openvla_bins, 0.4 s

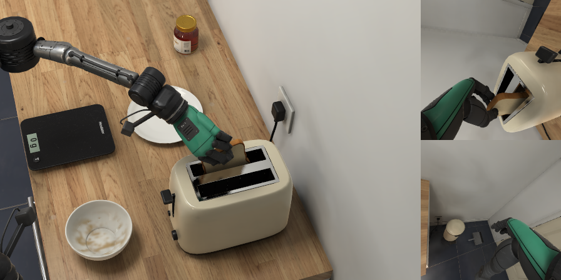R -248 311 1127, -3 61 79, 89 38 -26, 96, tips 15 -12 123, 21 106 124, 4 106 125, -13 107 122, -28 104 102. L 26 24 1494, 63 23 74, -39 -73 56, 8, tips 15 -34 124, 24 -56 125, 6 -56 125, -10 -41 65, -22 -40 59. Camera 1442, 3 -61 -79

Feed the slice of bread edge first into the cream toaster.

128 128 128 128 128 128 255 128 128 128 128 128 128 128 128 128 128 128 128 128 128 128 129 135 134 128 128 128 17 128 128 128 128 128 128 128 128 128 128 128 128 128 128 128
